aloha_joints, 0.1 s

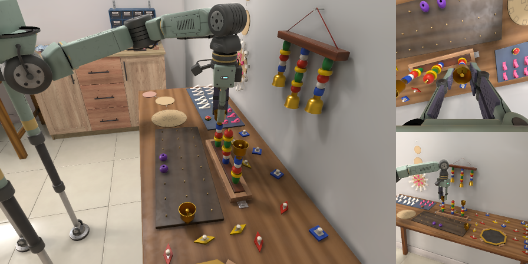R joints -27 101 80 87 80 101 133, 757 -160 144, 0 0 -100, 24 97 0, 33. Torso joints 527. Base. Camera 564 -737 468, 18 82 -54, 98 -21 1
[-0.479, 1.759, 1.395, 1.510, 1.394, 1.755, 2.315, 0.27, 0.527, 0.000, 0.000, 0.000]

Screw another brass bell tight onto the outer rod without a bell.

[-0.476, 1.737, 1.375, 1.513, 1.416, 1.773, 2.808, 0.19, 0.527, 0.000, 0.000, 0.000]
